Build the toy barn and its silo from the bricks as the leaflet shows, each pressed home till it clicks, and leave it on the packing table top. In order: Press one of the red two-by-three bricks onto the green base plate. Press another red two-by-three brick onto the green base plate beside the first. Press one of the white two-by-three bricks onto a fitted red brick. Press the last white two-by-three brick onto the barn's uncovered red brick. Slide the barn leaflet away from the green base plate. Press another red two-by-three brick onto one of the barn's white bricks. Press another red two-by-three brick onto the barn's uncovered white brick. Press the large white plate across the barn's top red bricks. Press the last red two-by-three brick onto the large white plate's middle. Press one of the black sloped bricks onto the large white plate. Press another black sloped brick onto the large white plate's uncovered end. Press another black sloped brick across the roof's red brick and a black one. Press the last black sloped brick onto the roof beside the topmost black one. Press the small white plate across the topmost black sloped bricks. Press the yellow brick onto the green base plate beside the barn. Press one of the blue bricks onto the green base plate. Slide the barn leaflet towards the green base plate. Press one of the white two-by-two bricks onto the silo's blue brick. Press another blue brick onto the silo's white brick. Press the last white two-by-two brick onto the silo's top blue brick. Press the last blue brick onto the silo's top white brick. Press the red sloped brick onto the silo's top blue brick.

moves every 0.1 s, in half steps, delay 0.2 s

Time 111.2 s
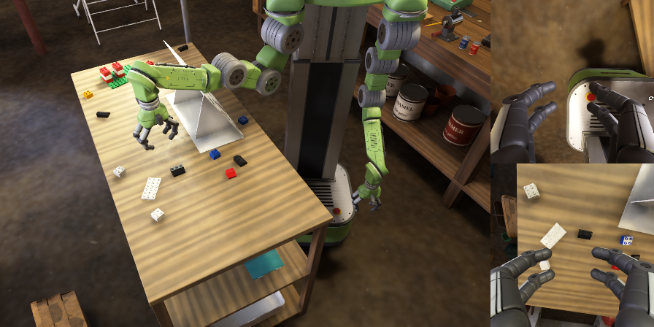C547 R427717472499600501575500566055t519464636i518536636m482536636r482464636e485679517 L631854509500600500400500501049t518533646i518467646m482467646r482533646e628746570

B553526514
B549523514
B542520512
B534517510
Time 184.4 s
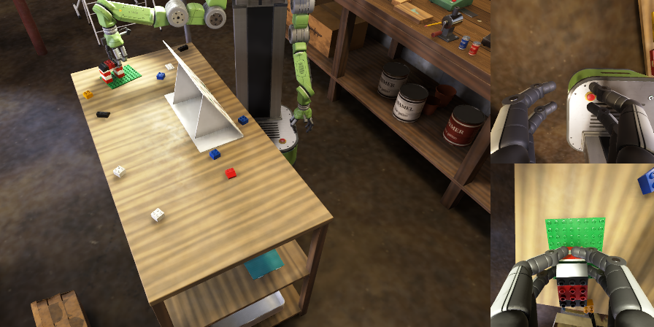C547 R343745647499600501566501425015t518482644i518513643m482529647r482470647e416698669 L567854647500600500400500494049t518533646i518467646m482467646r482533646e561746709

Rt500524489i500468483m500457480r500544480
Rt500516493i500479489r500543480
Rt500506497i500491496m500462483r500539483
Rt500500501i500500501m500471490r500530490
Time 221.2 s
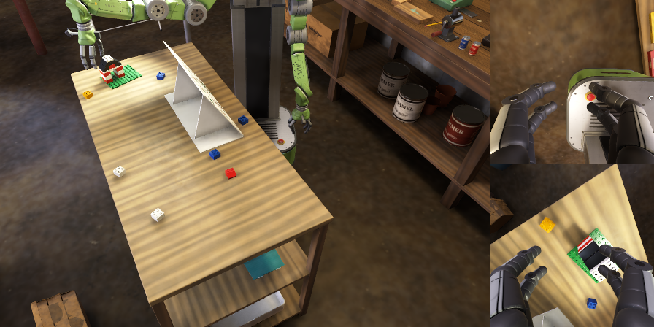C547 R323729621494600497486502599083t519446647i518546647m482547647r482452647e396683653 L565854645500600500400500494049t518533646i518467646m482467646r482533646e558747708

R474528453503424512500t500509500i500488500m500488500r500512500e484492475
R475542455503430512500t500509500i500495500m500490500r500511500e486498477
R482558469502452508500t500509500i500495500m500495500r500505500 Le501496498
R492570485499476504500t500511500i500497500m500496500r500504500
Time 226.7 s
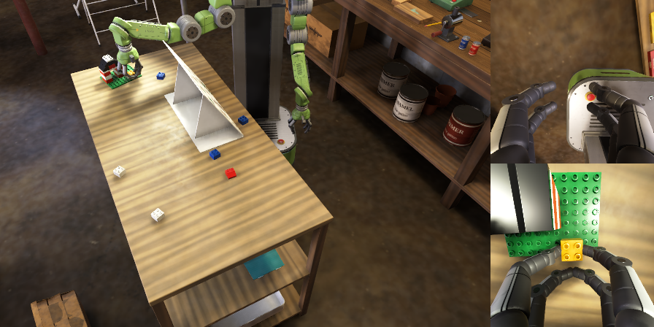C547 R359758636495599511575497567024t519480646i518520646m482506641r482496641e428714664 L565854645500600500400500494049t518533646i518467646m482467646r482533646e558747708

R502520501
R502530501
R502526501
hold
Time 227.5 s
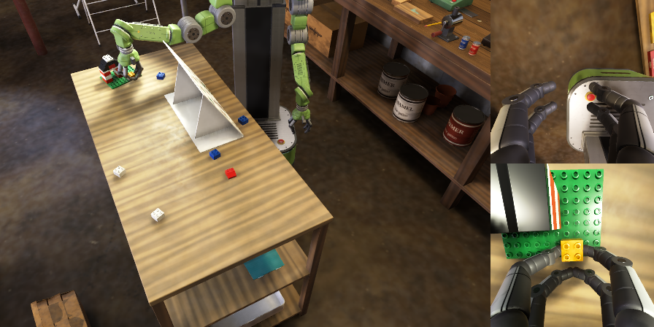C547 R358759636493599511575497567024t519480646i518520646m482506641r482496641e428715664 L565854645500600500400500494049t518533646i518467646m482467646r482533646e558747708

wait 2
R502502501t500523490i500468485m500482490r500517490
R502498501t500508497i500488496m500493497r500506497
Rt500499500i500500501m500501500r500499500
Rt500499500i500501500
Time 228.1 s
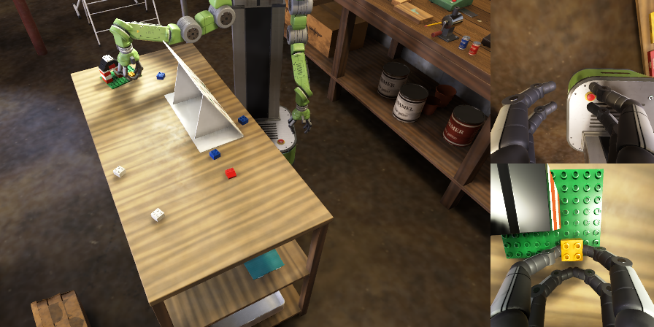C547 R359759636494599511574497567025t519479646i518521646m482506641r482496641e428715664 L565854645500600500400500494049t518533646i518467646m482467646r482533646e558747708

Rt500499500i500501500m500501500r500499500
R502494501t500498500i500502500m500502500r500498500
R507472502498508500500t500495500i500505500m500508501r500492501
R515452502496522501500t500491500i500508500m500516503r500483504
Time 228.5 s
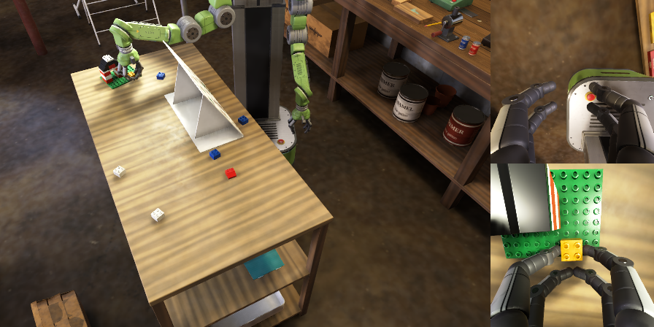C547 R359759636495599511575497567030t519476646i518523647m482508642r482493641e428715664 L565854645500600500400500494049t518533646i518467646m482467646r482533646e558747708

R529458507494542501500t500493500i500505500m500516504r500482504
R539478517492560502500t500498500m500513503r500486504e527498518
R535490549490566500500t500502500r500492502e533506533
R525494585489564498500m500504501r500496501e533508543
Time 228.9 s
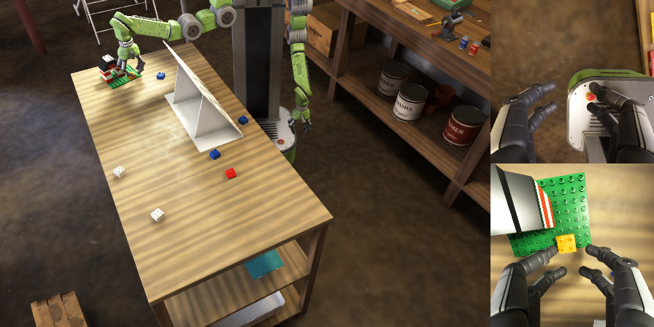C547 R363751637496600508588500548044t519469646i518529647m482523645r482478645e432712666 L565854645500600500400500494049t518533646i518467646m482467646r482533646e558747708

R514496606491556498500r500497500
R503496614496546499500
R500496617498540499500m500501500r500499500
R499496614497536497500
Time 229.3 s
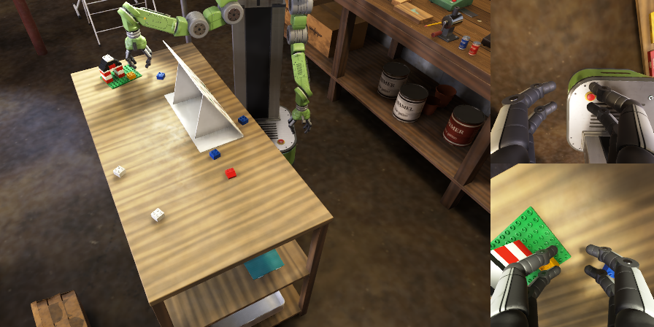C547 R367750655498600502600502504042t519471646i518529647m482528646r482472646e438714676 L565854645500600500400500494049t518533646i518467646m482467646r482533646e558746707

R499498597498530499500
R498498575500522498500
R500498541500512498500
R501498514
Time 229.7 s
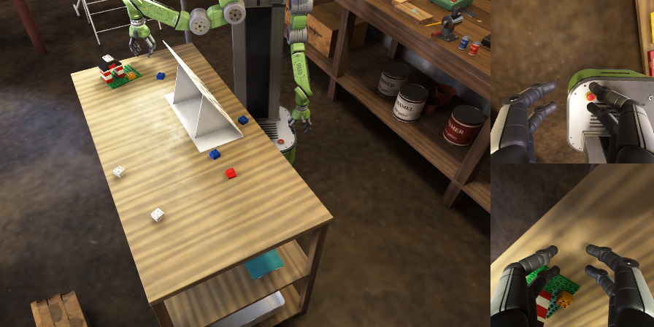C547 R367749679500600499597500477042t519471646i518529647m482529646r482471646e439713681 L565854645500600500400500494049t518533646i518467646m482467646r482533646e558746707

hold
hold
hold
hold
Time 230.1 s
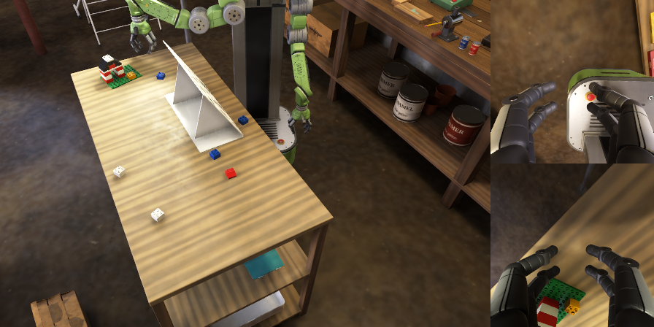C547 R367749681500600499597500476042t519471646i518529647m482529646r482471646e439713682 L565854645500600500400500494049t518533646i518467646m482467646r482533646e558746707

R500500500
hold
R500500500
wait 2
B501500500
B507503500
B518508500
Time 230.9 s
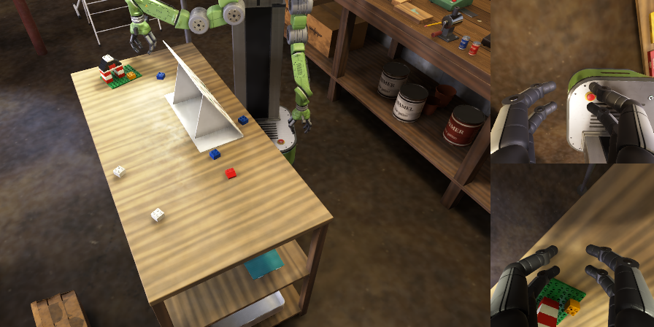C547 R367750681500600500597500476042t519471646i518529647m482529646r482471646e439713682 L565854645500600500400500494049t518533646i518467646m482467646r482533646e558746707

B531514499
R506496490502500501500 B543519499
B551522499
B554524500
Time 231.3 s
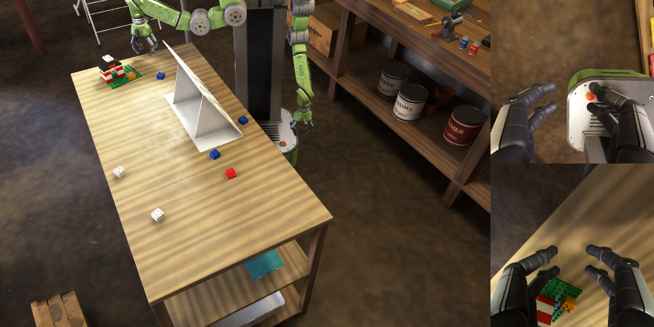C547 R371750673500600499597499476042t519471646i518529647m482529646r482471646e445713670 L569854637500600499400500494049t518533646i518467646m482467646r482533646e564746695

B554524500
B550522499
B543518499
B533514500
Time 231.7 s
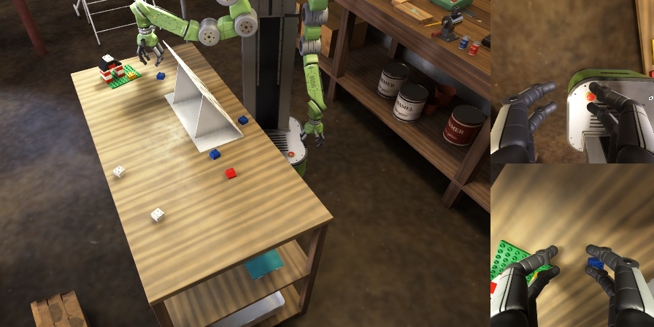C547 R383750648500600500597500476042t519471646i518529647m482529646r482471646e457713647 L581854613500600500400500494049t518533646i518467646m482467646r482533646e576746672

B521509500
B508504500
hold
hold
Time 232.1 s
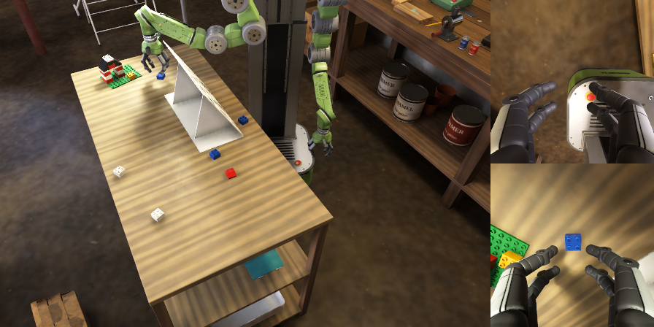C547 R390749636500600501597500475042t519471646i518529647m482529646r482471646e462713637 L587855600500600500400500495049t518533646i518467646m482467646r482533646e581746662

hold
hold
hold
hold
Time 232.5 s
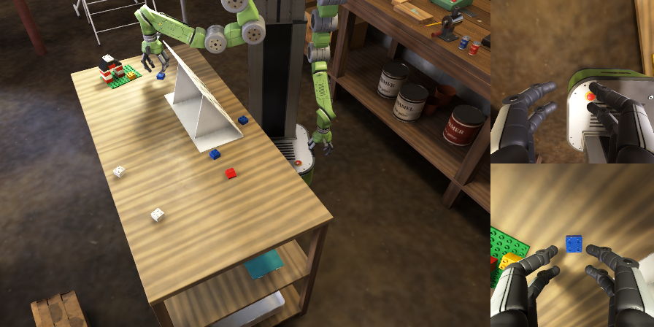C547 R389750638500600500597500475042t519471646i518529647m482529646r482471646e461713638 L587854601500600500400500494049t518533646i518467646m482467646r482533646e581746663

hold
hold
R502518501t500499500i500501500m500501500r500499500
R502538500
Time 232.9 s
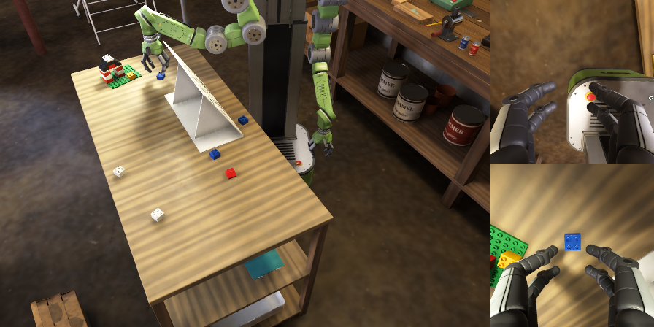C547 R389750637500600500597500475042t519471646i518529647m482529646r482471646e461713637 L587854601500600500400500494049t518533646i518467646m482467646r482533646e581746663

R503546497e508524500
R503542497e512514499
R504524499e508508500
R502506501e504504499
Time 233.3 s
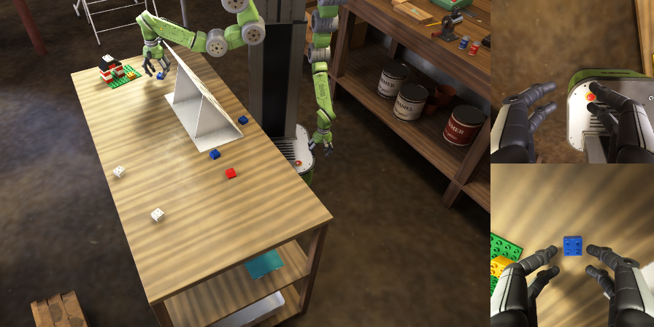C547 R389757637500600500597500475044t519470646i518530647m482529646r482470646e463718637 L587854601500600500400500494049t518533646i518467646m482467646r482533646e581746663

Re502500500
hold
Rt500502500i500497500m500497500r500502500
Rt500508500i500491500m500492500r500508500
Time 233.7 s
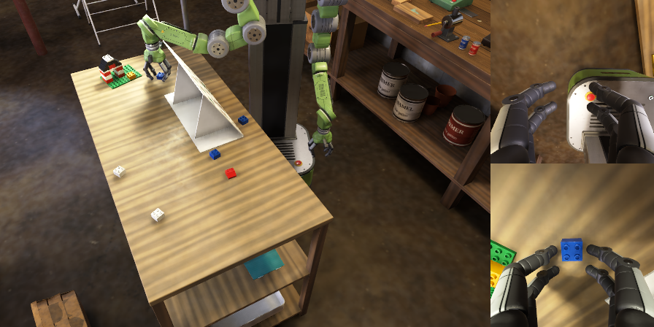C547 R390759637500600500597500475044t519470646i518530647m482530646r482470646e463719637 L587854601500600500400500494049t518533646i518467646m482467646r482533646e581746663

Rt500511500i500488500m500488500r500511500
Rt500511500i500488500m500488500r500512500
Rt500502499i500496498m500497499r500503499
R500500500t500512495i500481492m500485493r500515494
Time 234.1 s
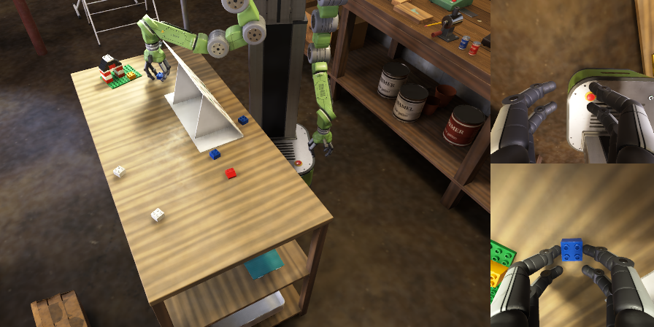C547 R390759637500600500597500475028t519478647i518522648m482518647r482481646e463719637 L587854601500600500400500494049t518533646i518467646m482467646r482533646e581746663

Rt500522490i500467483m500473485r500527486
Rt500528486i500461478m500467481r500533481
R500494500i500462479m500479488r500522487
R489468507500504500500t500530486i500460478m500478488r500522487
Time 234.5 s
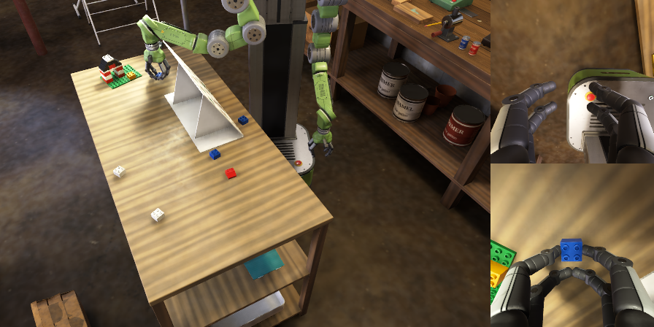C547 R389760637500600500597500475025t519479646i518520646m482505640r482494640e463719637 L587854601500600500400500494049t518533646i518467646m482467646r482533646e581746663

R468446514500512500500
R431458529500528500500
R397482544500542500500e400472514
R379494552500548500500
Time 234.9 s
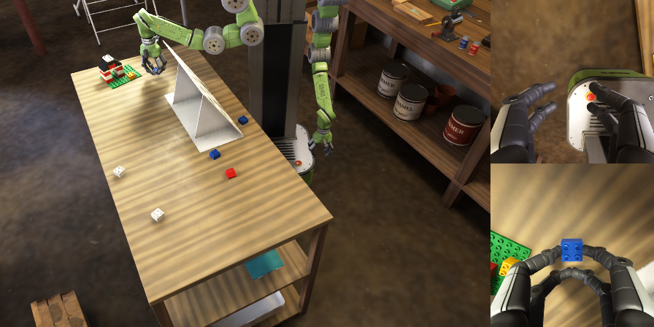C547 R382752640500600500594500465025t519480646i518520646m482504640r482494641e454713638 L587854601500600500400500494049t518533646i518467646m482467646r482533646e581746663

R379496552500550502500
R386496548501548504500
R401500543501542504500
R441516527501526504500
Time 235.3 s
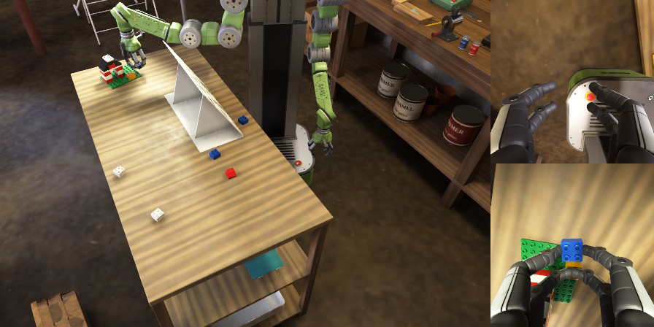C547 R356751651502600500575498434025t519480646i518520646m482504640r482494641e429707643 L587854601500600500400500494049t518533646i518467646m482467646r482533646e581746663

R478530510
R499524502501502504500
R502508500
hold
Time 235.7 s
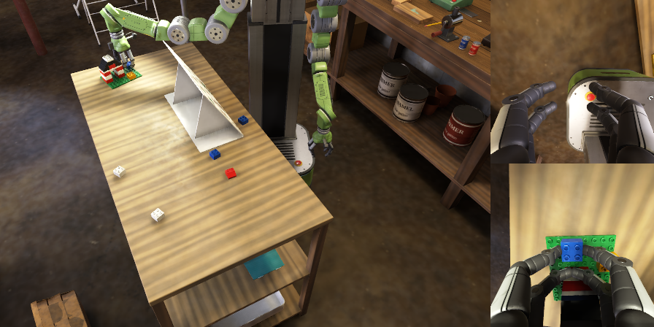C547 R347756654501600500567499426025t519480646i518520646m482504640r482494641e422707645 L587854601500600500400500494049t518533646i518467646m482467646r482533646e581746663

hold
R502502500
R504504499500498502500
R504504501
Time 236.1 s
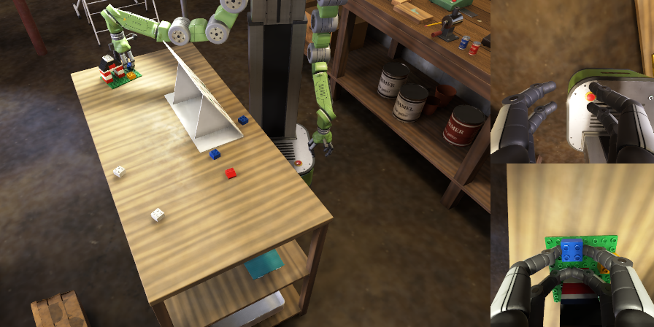C547 R347756654500600500567500426025t519480646i518520646m482504640r482494641e423707645 L587854601500600500400500494049t518533646i518467646m482467646r482533646e581746663

R502504501
R502508500
R502512500
R502522500
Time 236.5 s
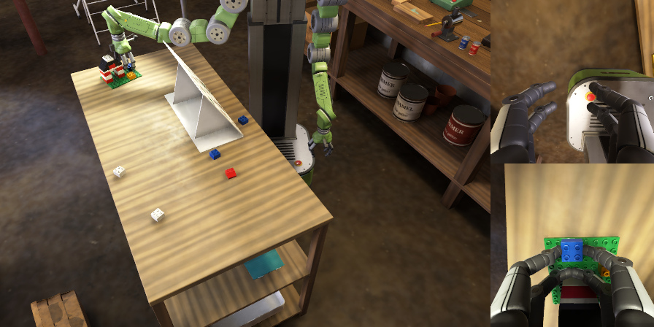C547 R347758654499600500568501426024t519480645i518521646m482504640r482494641e423709645 L587854601500600500400500494049t518533646i518467646m482467646r482533646e581746663

R502530500
R502528500
R502524500
R502516500
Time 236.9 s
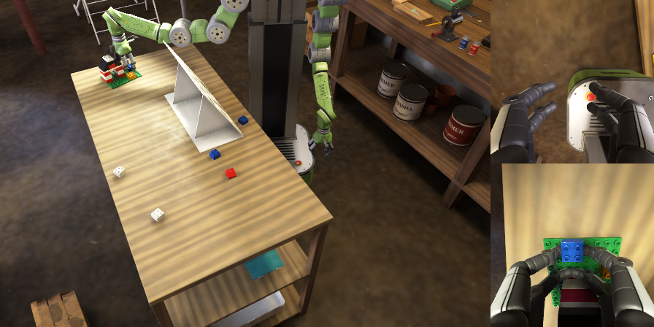C547 R347759654499600501568502426024t519480645i518521646m482504640r482494641e423709645 L587854601500600500400500494049t518533646i518467646m482467646r482533646e581746663

R502506500
R502504500
hold
hold
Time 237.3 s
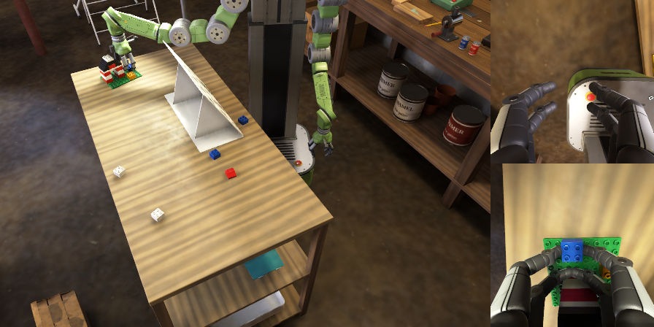C547 R347758654500600501568501426024t519480645i518521646m482504640r482494641e423709645 L587854601500600500400500494049t518533646i518467646m482467646r482533646e581747663

R502502500t500522491i500467485m500484491r500518490
R502500500t500508497i500488496m500494497r500506497
Rt500499500i500500501m500501500r500499500
R502500500t500499500i500501500
Rt500499500i500501500m500501500r500499500
R504494501t500498500i500502500m500502500r500499500
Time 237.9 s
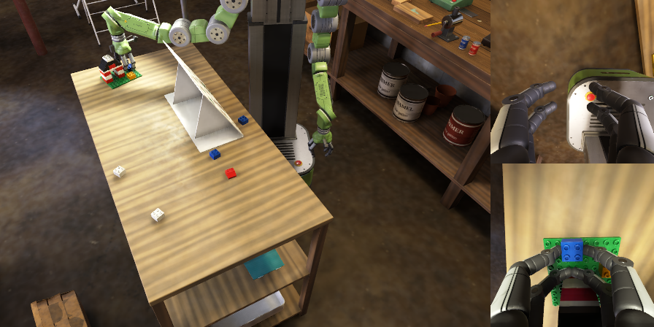C547 R347758654499600500568501426029t519478646i518523647m482506641r482492642e423709645 L587854601500600500400500494049t518533646i518467646m482467646r482533646e581746663

R507466502500494500500t500495500i500505500m500508502r500492502
R513432503500482500500t500490500i500508500m500518504r500484503
R530416505500458500500t500493501i500506500m500519505r500483504
R547416507500434500500t500498500i500503500m500515503r500487503
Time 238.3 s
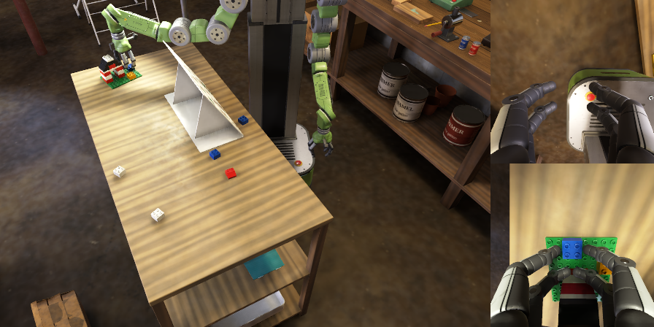C547 R349749655499600500575501434042t519470646i518529647m482517644r482482644e424706645 L587854601500600500400500494049t518533646i518467646m482467646r482533646e581746663

R554416509500424498500m500509502r500492502
R554418509500424498500t500501500e542426502 Le502500500
R547430507500434498500
R536446506501448498500m500502500r500498500
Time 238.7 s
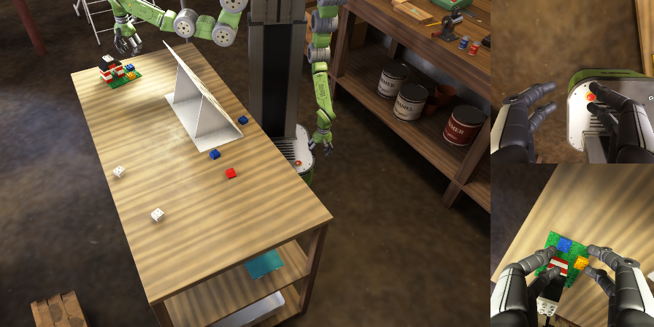C547 R360731657498600500598501482044t519470646i518530647m482528646r482472646e432694646 L587854601500600500400500494049t518533646i518467646m482467646r482533646e581746663

R521470503501470498500
R509488502500490498500
hold
hold
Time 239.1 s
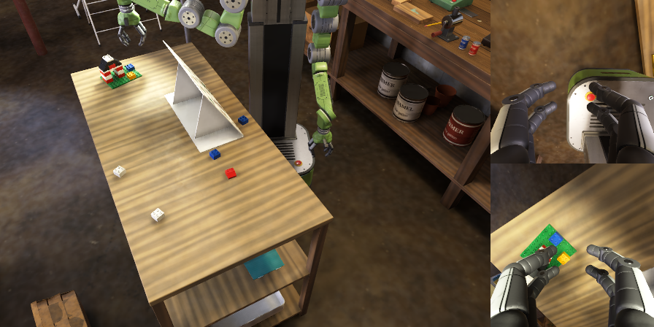C547 R364726657499600500600501501044t519470646i518530647m482530646r482470646e437687645 L587854601500600500400500494049t518533646i518467646m482467646r482533646e581746663

hold
R502498500
B502501500
B506503500
B512505500
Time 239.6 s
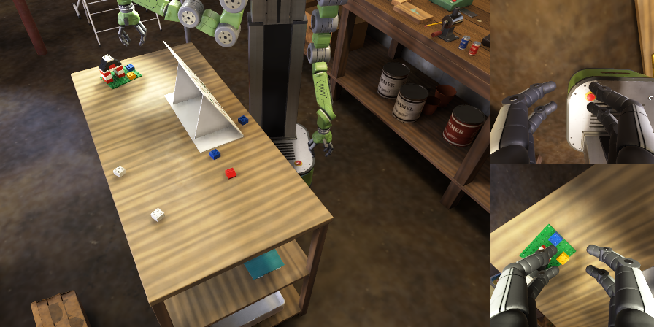C547 R364726657500600500600500500044t519470646i518530647m482530646r482470646e436686645 L587854600500600500400500494049t518533646i518467646m482467646r482533646e581746662

B519508500
B527511500
R504498493 B533514500
B538517500
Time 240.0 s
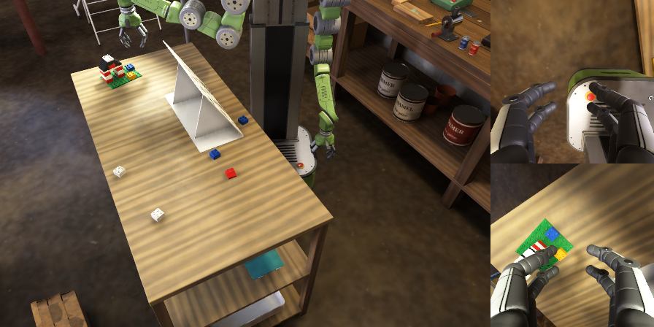C547 R368726648500600499600500500044t519470646i518530647m482530646r482470646e440687638 L592854591500600500400500494049t518533646i518467646m482467646r482533646e585746655

B543519499
B548521499
B552522500
B556524500
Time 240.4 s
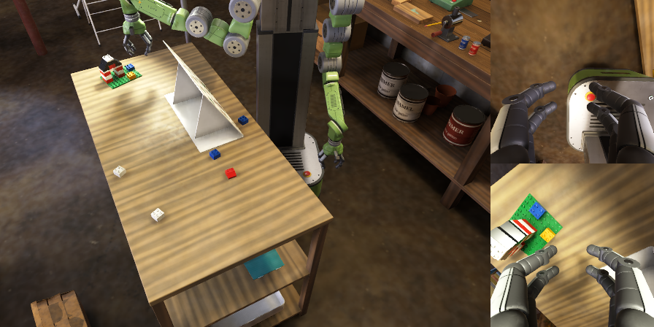C547 R377726632500600499600500500044t519470646i518530647m482530646r482470646e450687620 L600854575500600500400500495049t518533646i518467646m482467646r482533646e594746636

B559526500
B562527499
B564528499
B565528500
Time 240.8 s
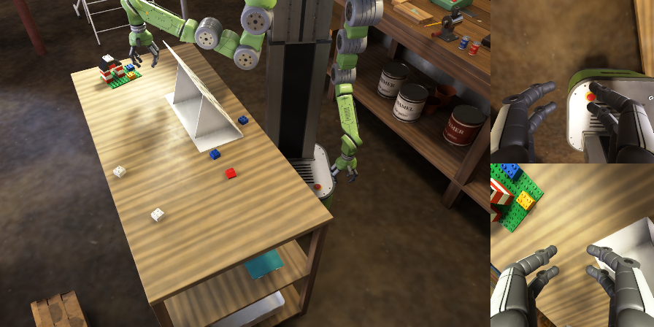C547 R391726603500600500600500500044t519470646i518530647m482530646r482470646e462687594 L614854546500600500400500495049t518533646i518467646m482467646r482533646e606746611

B565528500
B565528500
B564528499
B563527499
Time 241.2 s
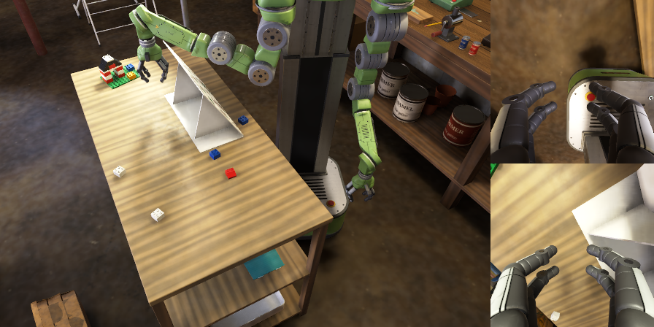C547 R403726578500600500600500500044t519470646i518530647m482530646r482470646e476687566 L626854521500600500400500495049t518533646i518467646m482467646r482533646e620746583

B561526500
B558525500
B554524500
B550522499
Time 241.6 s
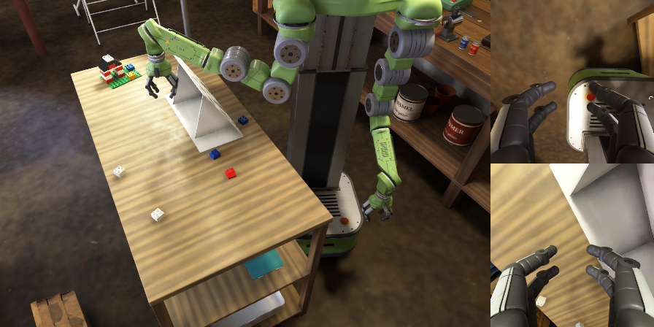C547 R416726552500600500600500500044t519470646i518530647m482530646r482470646e489687540 L639854495500600500400500495049t518533646i518467646m482467646r482533646e633746557

B545519500
B540517500
B535515500
B529513499
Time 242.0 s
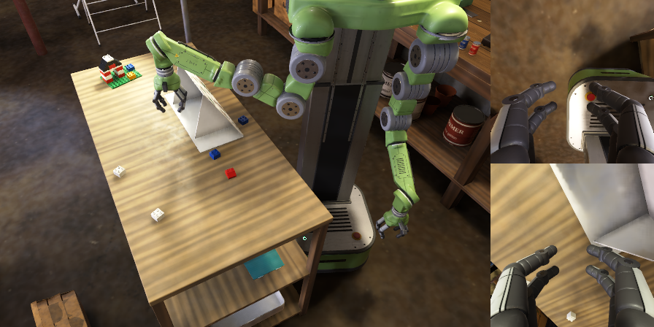C547 R426726532500600500600500500044t519470646i518530647m482530646r482470646e498687520 L649854475500600500400500495049t518533646i518467646m482467646r482533646e643746537

B522510500
B516507500
B509504500
hold
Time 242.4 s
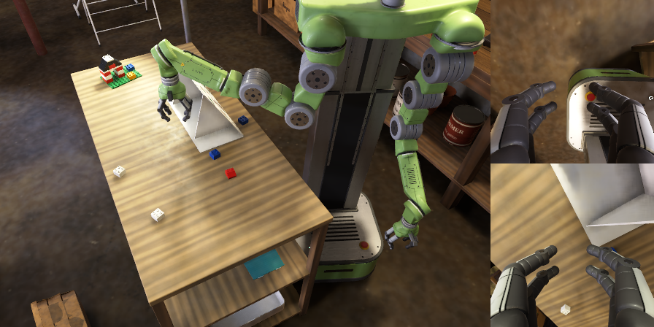C547 R431726522500600500600500500044t519470646i518530647m482530646r482470646e503687510 L654854464500600500400500495049t518533646i518467646m482467646r482533646e648746527

hold
hold
hold
hold
